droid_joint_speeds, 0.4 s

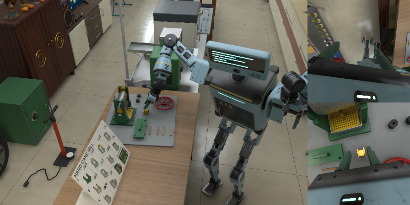R joints 56 118 -66 136 45 -52 -74, 293 -569 100, 29 -41 -87, -82 -57 -1, 47. L joints 21 130 42 102 -41 107 -143, 347 333 494, 0 0 -100, 0 -100 0, 110. Torso joints 409. Base. Camera 1457 558 1390, -58 -53 -62, -65 76 -3

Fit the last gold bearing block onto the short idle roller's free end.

[-0.01, -0.05, -0.05, 0.01, -0.09, -0.01, 0.08, 0.58, 0.00, 0.00, 0.00, 0.00, 0.00, 0.00, 0.00, 0.00, 0.000, 0.000, 0.000, 0.000]
